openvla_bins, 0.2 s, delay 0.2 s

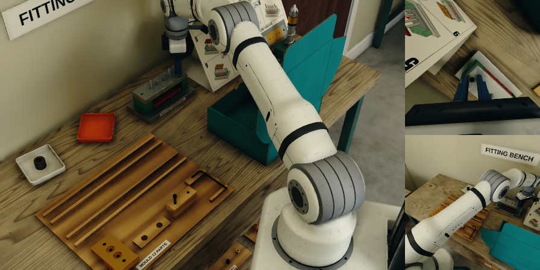R -75 -207 1595, 0 71 71, 9 70 -71, 17. Base. Camera 1913, 0 -71 -70

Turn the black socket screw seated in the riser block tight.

128 128 128 128 70 71 38 128 128 128
